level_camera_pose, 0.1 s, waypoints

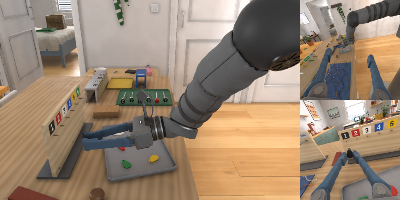R -156 343 486, -98 17 -9, -7 10 99, 19. L 139 124 17, -10 21 97, 94 35 2, 124. Camera 1239, 0 42 91, 100 0 0
R461586371402517491493510599019 L535531254490521597594535502124

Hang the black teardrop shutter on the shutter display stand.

R453585369400501499499501600014
